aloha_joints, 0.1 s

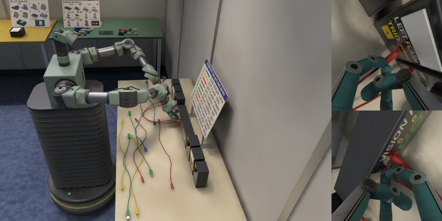R joints 101 23 -118 84 -128 62 56, 688 -142 59, 55 -1 -84, -84 0 -55, 11, tips 0 28 102, 6 3 144, -6 1 143. L joints 100 18 -115 86 -132 69 61, 665 79 52, 54 0 -84, 84 1 54, 15, tips 0 -28 101, 8 -5 145, -7 -5 145. Torso joints 295. Base. Camera 402 -1465 1127, 12 79 -60, 99 -13 4
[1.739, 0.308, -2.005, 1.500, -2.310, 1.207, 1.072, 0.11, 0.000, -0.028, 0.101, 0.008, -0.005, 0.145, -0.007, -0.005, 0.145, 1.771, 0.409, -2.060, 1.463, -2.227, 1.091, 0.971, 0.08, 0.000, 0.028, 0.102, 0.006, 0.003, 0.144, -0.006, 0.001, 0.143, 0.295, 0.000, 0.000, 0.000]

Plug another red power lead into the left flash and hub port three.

[1.736, 0.300, -2.000, 1.459, -2.296, 1.195, 1.043, 0.01, 0.000, -0.028, 0.101, -0.002, 0.001, 0.139, 0.003, -0.001, 0.139, 1.769, 0.408, -2.060, 1.459, -2.225, 1.090, 0.969, 0.00, 0.000, 0.028, 0.103, -0.003, 0.001, 0.139, 0.003, 0.000, 0.139, 0.295, 0.000, 0.000, 0.000]
